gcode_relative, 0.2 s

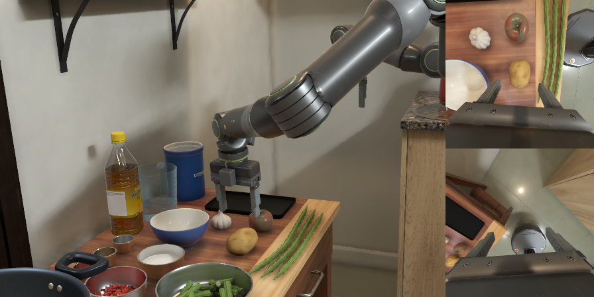R 595 80 1021, 0 0 -100, 0 -100 0, 110. L 315 548 871, 5 -7 -100, -80 -60 0, 80. Camera -825 984 1351, 91 -32 -26, -35 -94 -5

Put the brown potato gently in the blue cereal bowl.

T2 G91 G1 X0.3 Y0.2 Z-4.3
